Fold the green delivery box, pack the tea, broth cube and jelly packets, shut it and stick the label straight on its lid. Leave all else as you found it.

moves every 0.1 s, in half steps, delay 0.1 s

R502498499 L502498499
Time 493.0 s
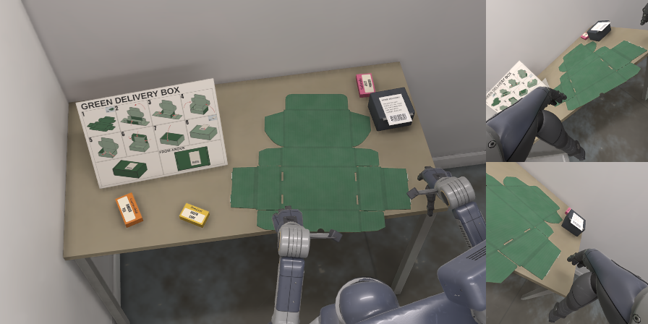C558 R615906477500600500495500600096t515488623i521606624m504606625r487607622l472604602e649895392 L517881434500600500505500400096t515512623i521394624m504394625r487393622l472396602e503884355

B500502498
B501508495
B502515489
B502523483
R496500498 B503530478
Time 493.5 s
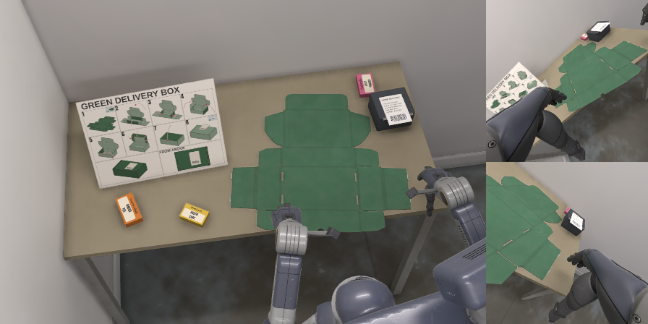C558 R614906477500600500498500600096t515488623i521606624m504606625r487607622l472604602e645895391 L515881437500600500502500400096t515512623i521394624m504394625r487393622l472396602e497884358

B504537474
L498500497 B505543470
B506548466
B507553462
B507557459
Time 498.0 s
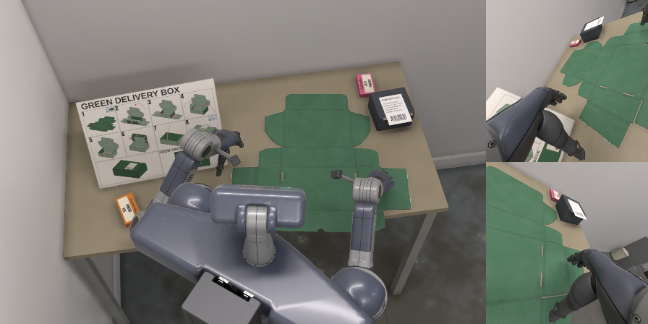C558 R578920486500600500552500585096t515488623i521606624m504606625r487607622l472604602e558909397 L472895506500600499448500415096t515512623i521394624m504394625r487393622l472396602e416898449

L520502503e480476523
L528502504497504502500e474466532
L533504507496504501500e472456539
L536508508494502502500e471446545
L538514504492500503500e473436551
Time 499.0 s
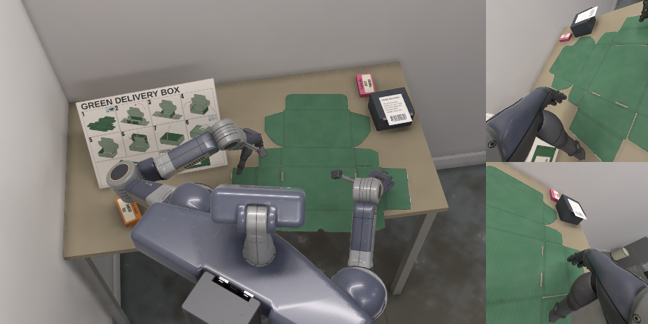C558 R578920486500600500552500585096t515488623i521606624m504606625r487607622l472604602e558909397 L488902510492599488449485415096t515512623i521394624m504394625r487393622l472396602e404869471

L505518516496486508500e506410541
L499514518498484507500e511412534
L495510519500482507500e515418529
L493506520502484506500e518428524
L492502519502486503500e517440515
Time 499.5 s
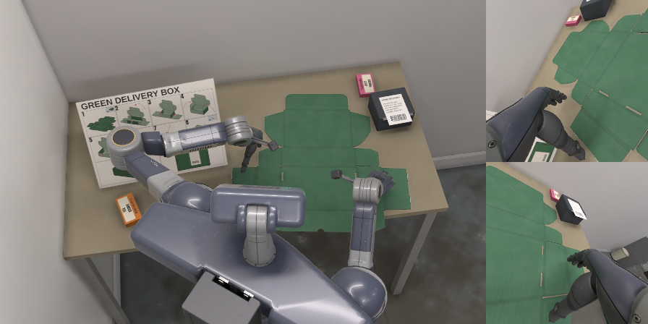C558 R578920486500600500552500585096t515488623i521606624m504606625r487607622l472604602e558909397 L487907516486598483465480409096t515512623i521394624m504394625r487393622l472396602e408840483

L492498516504488502500e512456509
L496498511504492502500e510472507
L498498504501496502500e506486505
hold
hold
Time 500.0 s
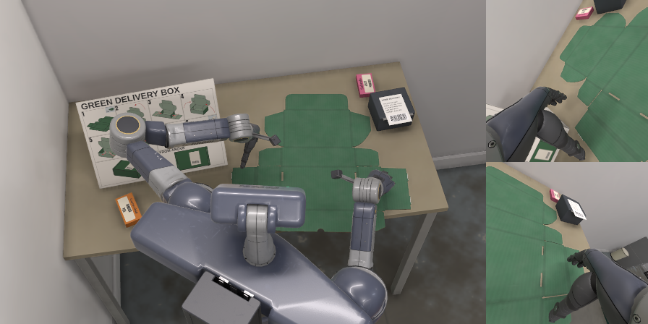C558 R578920486500600500552500585096t515488623i521606624m504606625r487607622l472604602e558909397 L486907519486598484472481406096t515512623i521394624m504394625r487393622l472396602e410833485

R500500497
hold
hold
hold
L501498494
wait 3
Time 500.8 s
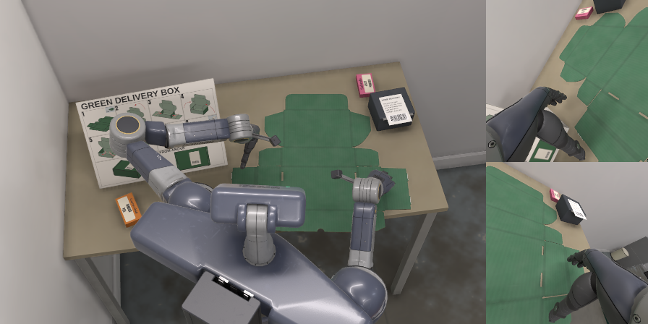C558 R578920486500600500552500585096t515488623i521606624m504606625r487607622l472604602e558909397 L486907518486598484472481406096t515512623i521394624m504394625r487393622l472396602e410833485

R498498501
R492494509501494502500
R480488520504488502500e512494516
R467480533506480501500e520490523
R456474544507474502500e526484531
R446468551508468504500e532476536
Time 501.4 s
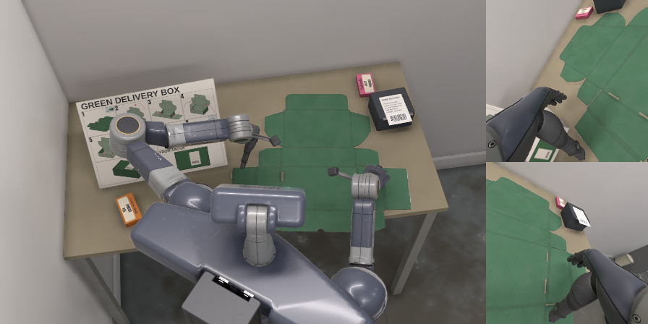C558 R572917493499600502542498591096t515488623i521606624m504606625r487607622l472604602e562906401 L486907518486598484472481406096t515512623i521394624m504394625r487393622l472396602e410833485

R442466552507464502500e539468538
R439466549506460501500e544462542
R441468545504460499500e550456542
R446474539502460499500e557448542
R459482529498460497500e562438538
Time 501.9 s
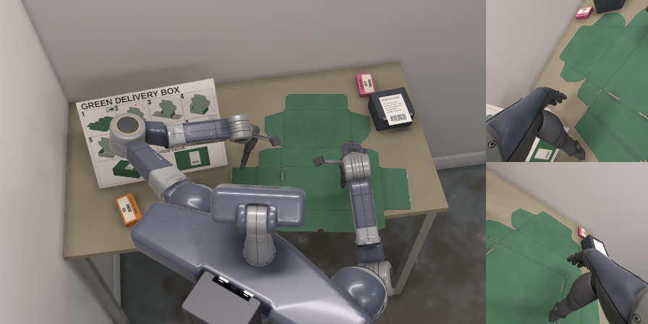C558 R557909506497600506511494599096t515488623i521606624m504606625r487607622l472604602e571898410 L486907518486598484472481406096t515512623i521394624m504394625r487393622l472396602e410833485

R477490520494464495500e563432533
R498498514491470494500e563426527
R519506508491478494500e565422519
R541508501488486494500e563416513
R563508497487492493500e556414507
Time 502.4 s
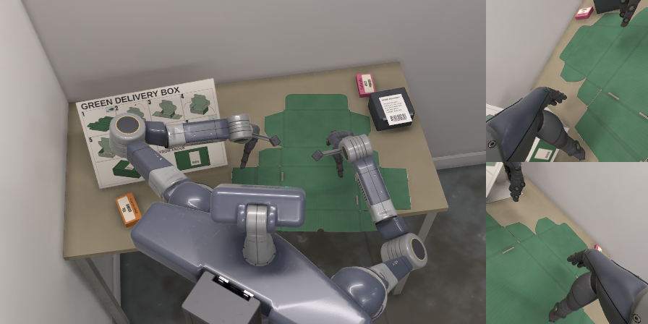C558 R553908512502600498480502598096t515488623i521606624m504606625r487607622l472604602e589879419 L486907518486598484472481406096t515512623i521394624m504394625r487393622l472396602e410833484

R579506495488498494500e551414501
R590502492488504494500e543418497
R597496491491508494500e535426493
R596490490494510495500e528434491
R591486488494512495500e521440491
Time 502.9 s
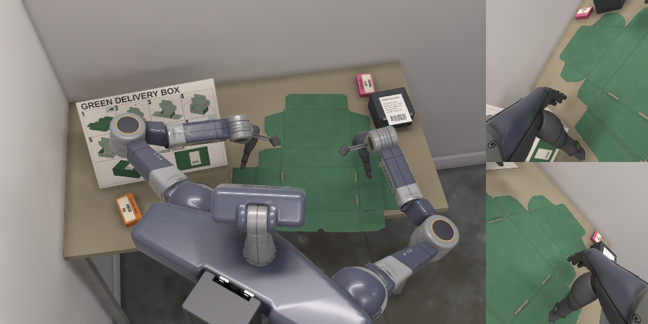C558 R576909510508599486480515597096t515488623i521606624m504606625r487607622l472604602e603856418 L486907518486598484472481406096t515512623i521394624m504394625r487393622l472396602e410833484

R580484489496512495500e516450491
R566484490499510496500e511460494
R548488491500508497500e508472494 L500498497
R528492494e503484500
R512496496
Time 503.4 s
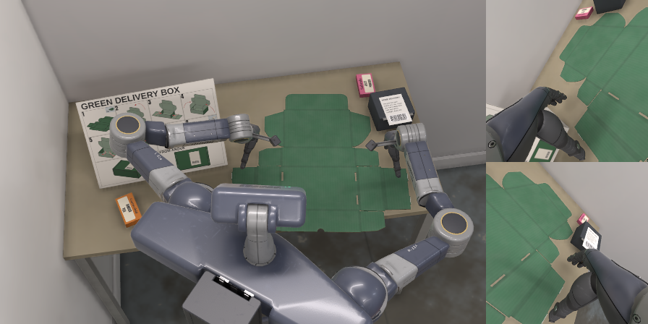C558 R596906508510598482490519598096t515488623i521606624m504606625r487607622l472604602e607843415 L486907518486598484472481406096t515512623i521394624m504394625r487393622l472396602e410833484

hold
hold
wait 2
R499498496
R498498494
hold
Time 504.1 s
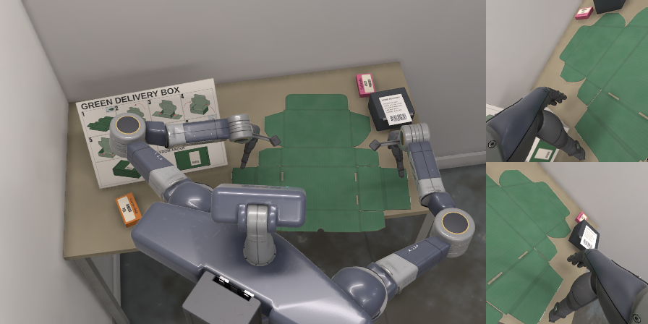C558 R598906508510598482491519598096t515488623i521606624m504606625r487607622l472604602e608842414 L486907518486598484472481406096t515512623i521394624m504394625r487393622l472396602e410833484

hold
R500536497 L500536497t500498501i500502501m500502500r500503500l500502501
R502574499499502498500 L500574500t500490501i500510501m500511500r500511500l500508504e511544511
R502588499 L500588500t500489501i500511501m500512500r500512500l500508504
R502580499 L500580500t500487500i500512500m500512500r500512500
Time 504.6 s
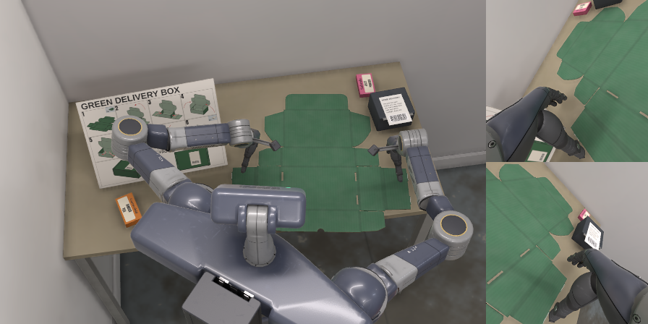C558 R598916507511598481492520598096t515488623i521606624m504606625r487607622l472604602e606849415 L486917519486598484472480406089t515505624i521402626m504401625r488401622l472401605e411841486

R499548496 L502548496t500488500i500511500m500512500r500512500l501506503
R499514496 Lt500487500i500511500m500512500r500512500l501513503
L499498496t500493500i500504500m500506500r500505500l500511502
R499498496 Lt500495500i500504500m500505500r500505500l500507501
Lt500496500m500501500l500502500
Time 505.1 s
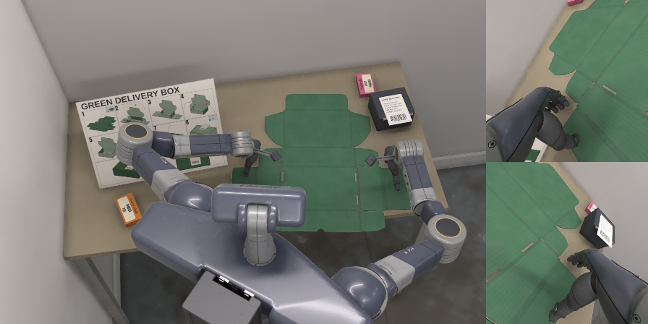C558 R598925507511598481492519598096t515488623i521606624m504606625r487607622l472604602e605853416 L486926518486598484472481406058t515489624i521416626m504417625r488416622l473415609e412845486

Lt501483498i500509499m500505499
L500498500t500496500i500502500m500502500
L498498501t500504500m500501500
hold
hold
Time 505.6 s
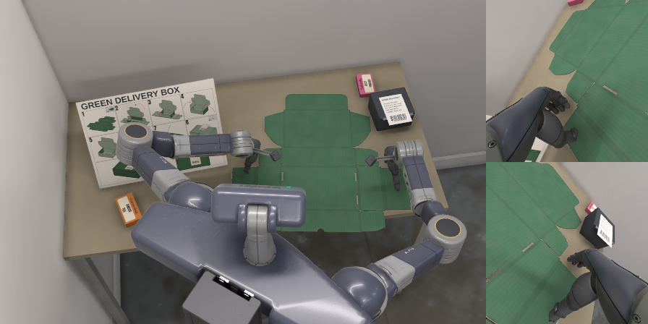C558 R598925507511598481492520598096t515488623i521606624m504606625r487607622l472604602e605853416 L486926519486598484471481406046t515482624i521421625m504420625r488419622l473417609e412845486

L500498497
Le506492505
hold
hold
R499510498 L498510497
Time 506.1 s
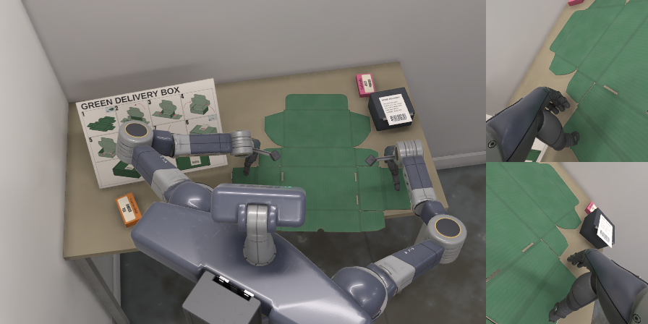C558 R598925507511598481492519598096t515488623i521606624m504606625r487607622l472604602e605852416 L486926519486598484472481406051t515486624i521420626m504420625r488419622l473417609e412844486

R497520500e492508509 L498520497
R496524498e492510509 L496524498
R496520498e494508505 L496522498
R496512498 L498512497
hold
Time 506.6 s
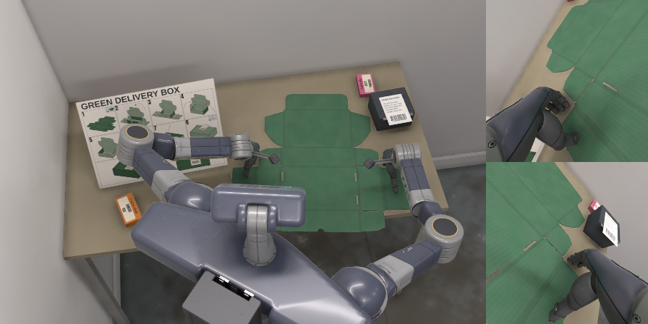C558 R597930508511598481492519598096t515488623i521606624m504606625r487607622l472604602e604854417 L485931519486598484472481406051t515486624i521421625m504420625r488419622l473417609e412847486

hold
hold
R491502482 L501506484i500499500
R484502462m501501500 L502506476
R479502453 L496506475498502501500i501500500
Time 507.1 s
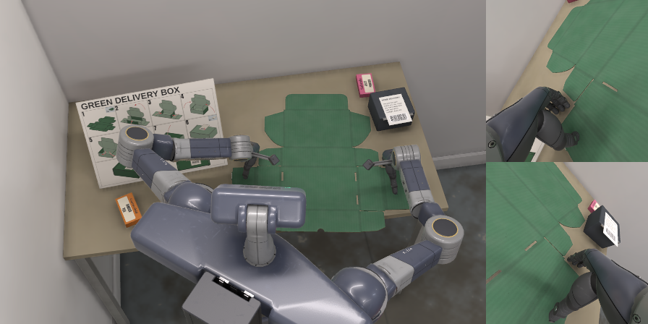C558 R596930507511598482492519598096t515488623i521606624m503607625r487607622l472604602e605854415 L485931518486598485472482406052t515486624i520419625m504420625r488419622l473417609e412848486

R479502453498502501500 L487506480498504501500
R479502453 L482506483
R480502455497502500500m501498501e516490478 L482506486497502502500i501504500
R488502471497502500500 L487506490
Rm500497501 L492506493i500505501
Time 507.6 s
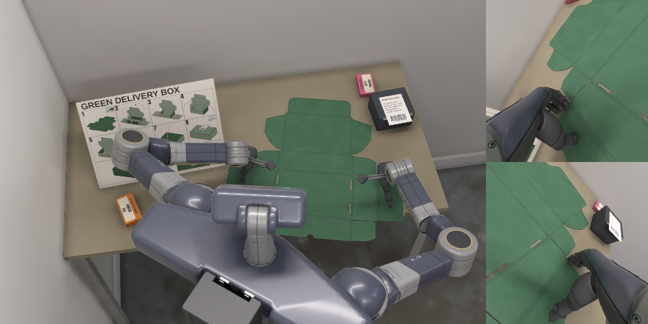C558 R591930494511598483494518598096t515488623i521606624m504608625r487607622l472604602e612852406 L483931515486598486469483406053t515487624i522417625m504420625r488419622l473417609e408847483

R498502494 Li499505501
Rm500496501
R495498494i501499500 L496502498i499505500
R482474486503502500500 L505474516494498502500i499505500
R463450478511504501500m501497501 L517446542493496500500e527460525
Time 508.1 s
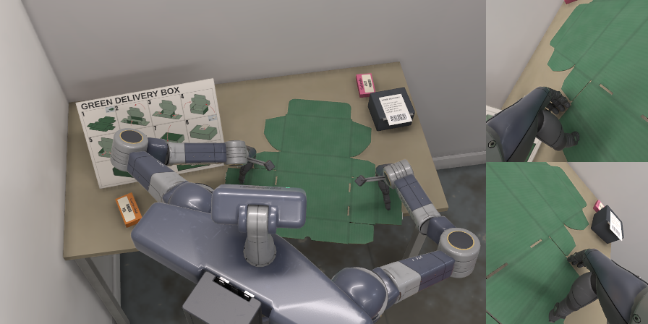C558 R589929493510598483494518598096t515488623i521605624m504605626r487607622l472604602e612852406 L482930515486598485470482407051t515487624i521421626m504420625r488419622l473417609e408847483

R436460466522508503500i500501500m500501500 L536448573493494498500i500499500e542468536
R412486451528512504500m500502499 L549466596493494498500i500497499e564492544
R400500445532512506500 L554476607492492499500e575506546
R397502448535510506500 L554480610490490497500i500498500e584506544
R398502449534512504500 L554482610492490496500e594510541
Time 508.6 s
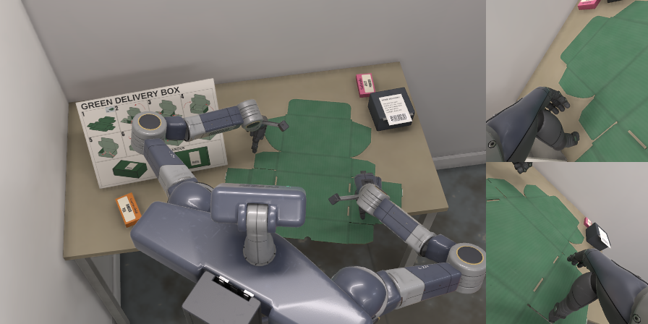C558 R568923483507600506502493600096t515488623i522606624m504606625r487607622l472604602e615853397 L494920539489597476475474407051t515487624i521420625m504420625r488419622l473417609e422842492

R402500451532512506500 L553478608495492496500e598514533
R418504459528510504500 L545480594495492496500e601514526
R436514466522508503500e460582478 L536484583496492498500e603512519
R453520475517504502500 L527488565497494500500
R477524487 L516492538
